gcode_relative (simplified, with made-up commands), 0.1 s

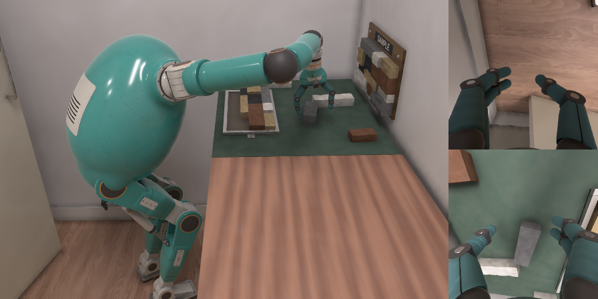R 528 -331 877, 11 -4 -99, -88 47 -12, 91, tips 0 -55 145, 12 54 146, -12 54 146. L -118 397 248, -3 7 -100, -48 -88 -5, 40, tips 0 29 146, 12 -28 147, -12 -28 147. Base. Camera -377 -1408 1484, 40 78 -49, 88 -47 -3

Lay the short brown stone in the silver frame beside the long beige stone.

T1 G91 G1 X11.2 Y-19.7 Z-0.6 A0.6 B0.7 C0.2 S91.8
T2 G91 G1 X0.0 Y0.0 Z0.0 A0.0 B0.0 C0.0 S40.3
